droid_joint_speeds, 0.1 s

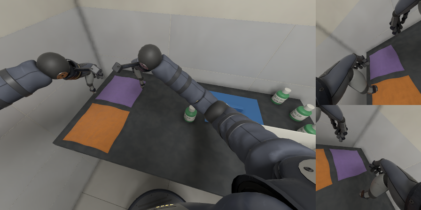R joints 54 16 -43 102 22 -93 39, 612 -61 222, 15 1 -99, 98 14 15, 71, tips 15 4 124, 21 89 125, 4 90 125, -13 91 122, -27 89 109. L joints 85 42 -84 101 54 -61 48, 629 127 221, 15 -3 -99, -94 30 -15, 71, tips 15 -4 124, 21 -90 125, 4 -90 125, -13 -90 122, -27 -91 109. Torso joints 699. Base. Head -15 50. Camera 125 -21 606, 62 -17 -77, -26 -97 0

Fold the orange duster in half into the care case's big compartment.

[-0.06, -0.22, -0.28, 0.00, -0.36, -0.19, 0.48, 0.27, 0.000, 0.000, 0.000, 0.000, 0.000, 0.000, 0.000, 0.000, 0.000, 0.000, 0.000, 0.000, 0.000, 0.000, 0.000, -0.13, 0.26, -0.01, -0.02, 0.20, 0.31, -0.44, 0.28, 0.000, 0.000, 0.000, 0.000, 0.000, 0.000, 0.000, 0.000, 0.000, 0.000, 0.009, 0.000, 0.000, 0.000, 0.000, -0.001, 0.000, 0.000, 0.00, 0.00, 0.00]
